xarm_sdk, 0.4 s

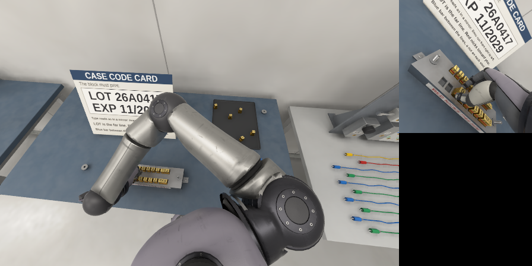R 346 145 55, 1 -1 -100, 84 -54 1, 2, tips 13 29 105, 14 50 106, 5 37 55, -9 36 49. Base. Head -25 59. Camera 112 -28 641, 46 -21 -86, -42 -91 0
arm.set_servo_cartesian([346.0, 145.3, 54.9, 179.3, 0.4, 57.3])
arm.set_gripper_position(21)
arm.move_thumb(13.2, 28.6, 104.7)
arm.move_index(14.0, 49.5, 105.9)
arm.move_middle(5.5, 37.0, 55.1)
arm.move_ring(-8.7, 35.6, 48.6)
base.move(0.0, 0.0, 0.0)
head.move(-24.6, 59.4)

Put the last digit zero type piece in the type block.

arm.set_servo_cartesian([345.5, 145.1, 47.7, 179.3, 0.4, 57.3])
arm.set_gripper_position(2)
arm.move_thumb(14.5, 37.6, 102.0)
arm.move_index(14.6, 40.9, 103.1)
arm.move_middle(5.4, 37.0, 54.9)
arm.move_ring(-8.7, 35.6, 48.5)
base.move(0.1, 0.0, 0.0)
